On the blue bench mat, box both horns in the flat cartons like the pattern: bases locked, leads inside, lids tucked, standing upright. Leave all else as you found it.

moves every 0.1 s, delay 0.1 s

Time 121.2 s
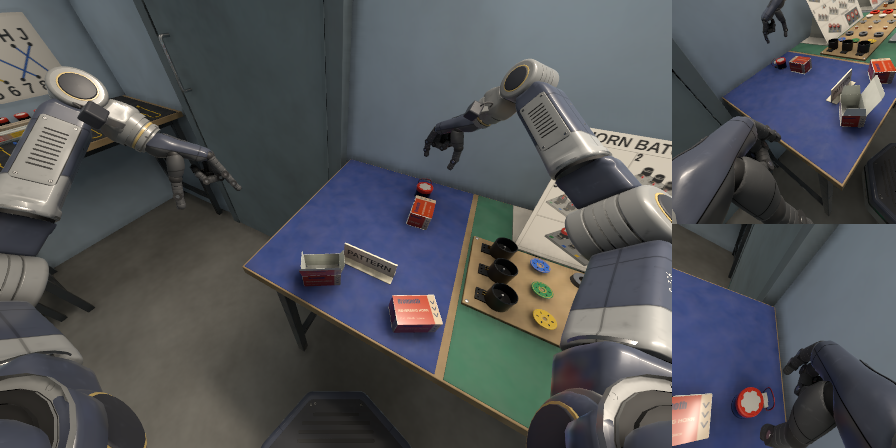C546 R575581393500600500447500585045t515505624i515588625m506543574r490540566l479539560e600555300 L434576346520593469415500447072t515512623i515395624m506456574r490460566l479461559e388565284 E500546

hold
hold
hold
R500504499
R499509499
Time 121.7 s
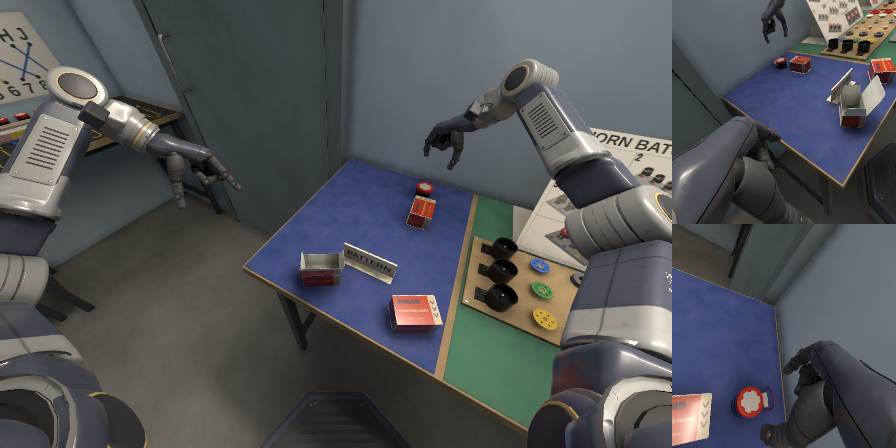C546 R575581393500600500447500584045t515505624i515588625m506543574r490540566l479539560e600555300 L434576346520593469415500447072t515512623i515395624m506456574r490460566l479461559e388565284 E500546

R498516500
R497522500
R496525500500499500500
R497523501
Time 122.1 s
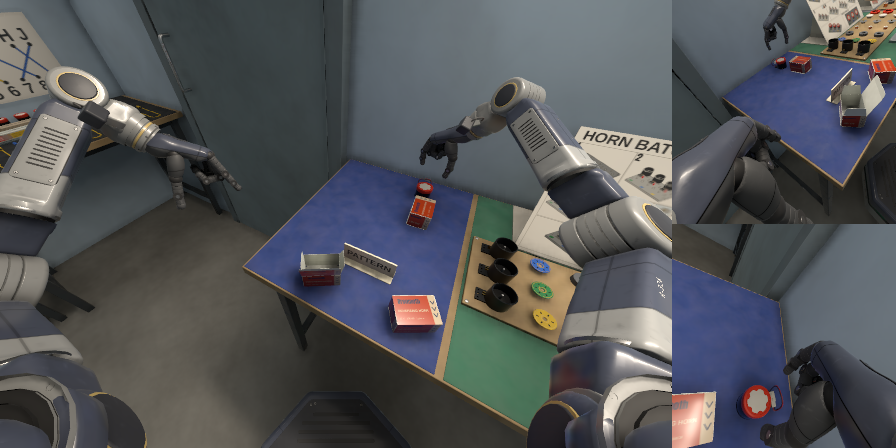C546 R574590394500600500446500584045t515505624i515588625m506543574r490540566l479539560e601559300 L434576346520593469415500447072t515512623i515395624m506456574r490460566l479461559e388565284 E500546

R497517500
R498511499500500500500
R500505499
hold
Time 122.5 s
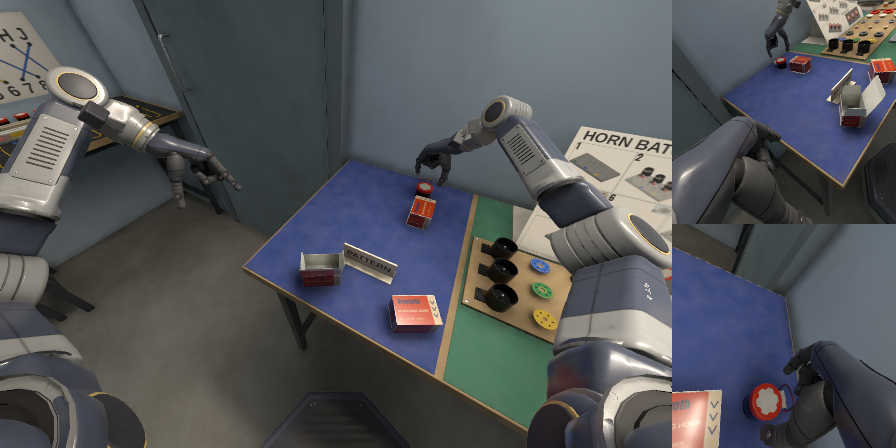C546 R573597394500600500446500584045t515505624i515588625m506543574r490540566l479539560e601564299 L434576346520593469415500447072t515512623i515395624m506456574r490460566l479461559e388565284 E500546

hold
hold
hold
hold
R501500498
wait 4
R499506499
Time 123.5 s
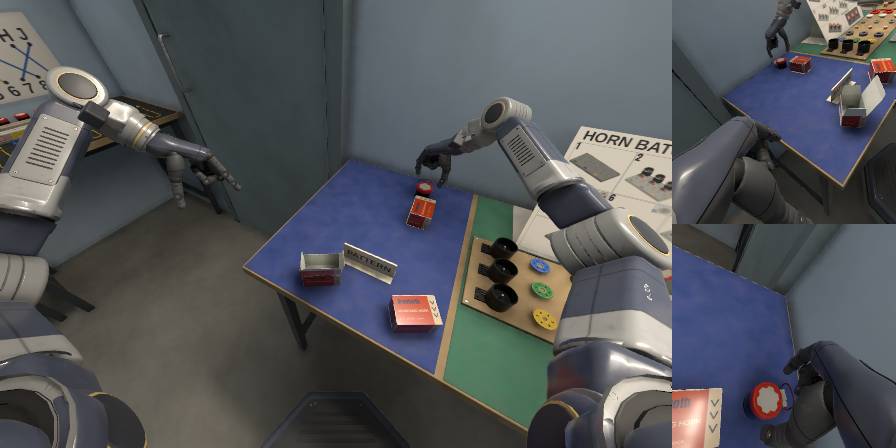C546 R573597394500600500446500584045t515505624i515588625m506543574r490540566l479539560e601564299 L434576346520593469415500447072t515512623i515395624m506456574r490460566l479461559e388565284 E500546

R499513499
R500515499
R500513499
R500512499
